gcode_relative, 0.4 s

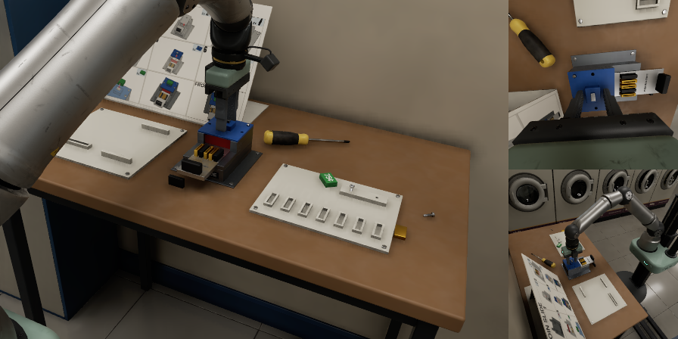R 662 -43 83, 0 0 -100, -100 0 0, 37. Camera -150 -404 513, 80 29 -52, 38 -92 7

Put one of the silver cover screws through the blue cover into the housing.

G91 G1 X-3.8 Y-49.4 Z29.4 A0.0 B-0.2 C6.0 S26.2
